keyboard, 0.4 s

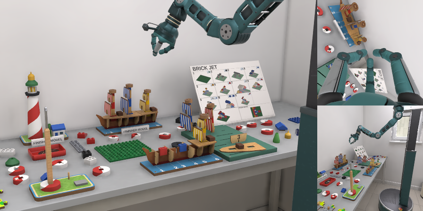R -4 217 1745, -33 71 62, 41 -49 77, 18, tips 0 -17 153, 15 9 152, -15 8 152. Base. Camera 1342, 0 25 97, 100 -1 0

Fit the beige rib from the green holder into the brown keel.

> a1 s1 B 35 -3 -9.2
